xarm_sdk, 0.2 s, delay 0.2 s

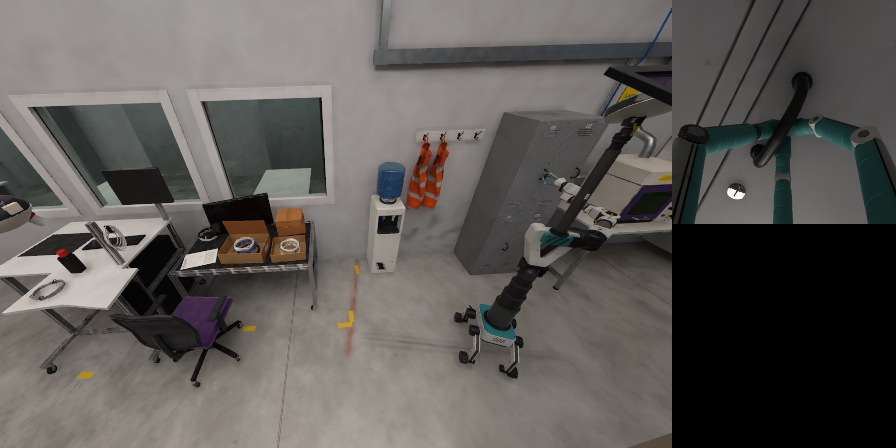R 965 -279 1338, 94 35 0, -35 94 0, 0, tips 0 -6 199, 4 1 198, -4 1 198. Base. Camera -1445 921 2180, 78 26 -57, 30 -95 -2
arm.set_servo_cartesian([965.1, -279.2, 1338.1, 138.5, 89.7, 159.0])
arm.set_gripper_position(0)
arm.move_thumb(0.0, -5.8, 198.7)
arm.move_index(3.7, 0.9, 198.1)
arm.move_middle(-3.8, 0.9, 198.1)
base.move(0.0, 0.0, 0.0)

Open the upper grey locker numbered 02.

arm.set_servo_cartesian([921.4, -281.5, 1338.1, 207.8, 89.7, 222.3])
arm.set_gripper_position(200)
arm.move_thumb(0.0, 25.0, 182.1)
arm.move_index(-30.0, -19.2, 174.7)
arm.move_middle(30.2, -18.1, 174.7)
base.move(0.1, 0.0, 0.0)
